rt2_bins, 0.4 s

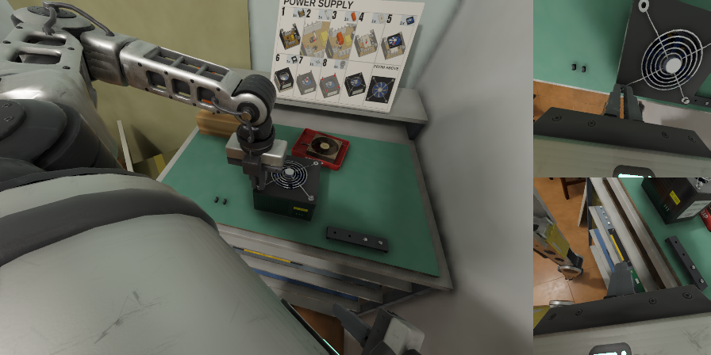R 232 -13 29, 17 76 -63, 86 20 47, 0. L 297 273 119, 0 -1 -100, 49 -87 1, 8. Base. Head 44 51. Camera 95 52 506, 45 44 -78, 69 -72 0

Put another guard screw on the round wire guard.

0 128 128 128 128 128 128 255 128 127 126 128 128 128 255 128 128 128 128 128
